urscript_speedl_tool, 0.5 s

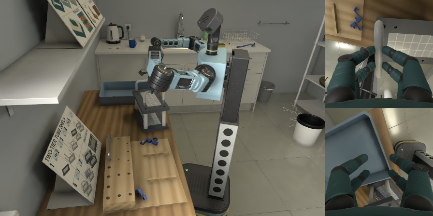R -39 645 1743, 0 100 0, 97 0 -24, 39, tips 18 -28 131, 19 28 131, -19 27 131, -19 -28 131. L -33 572 1223, -1 100 -1, -36 1 93, 10, tips 19 13 130, 19 -13 131, -19 -13 130, -19 13 130. Base. Camera 859, 1 49 87, 100 -2 0

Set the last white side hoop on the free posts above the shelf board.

speedl(in_tool([-0.001, 0.000, 0.000, 0.00, 0.00, 0.00]), a=5) # right
rq_move(165) # right
set_thumb([0.000, 0.000, 0.000]) # right
set_index([0.000, 0.000, 0.000]) # right
set_middle([0.000, 0.000, 0.000]) # right
set_ring([0.000, 0.000, 0.000]) # right
speedl(in_tool([-0.005, 0.004, 0.036, 0.00, 0.00, 0.01]), a=5) # left
rq_move(255) # left
set_thumb([0.000, 0.000, 0.000]) # left
set_index([0.000, 0.000, 0.000]) # left
set_middle([0.000, 0.000, 0.000]) # left
set_ring([0.000, 0.000, 0.000]) # left
set_base([0.000, 0.000, 0.000])
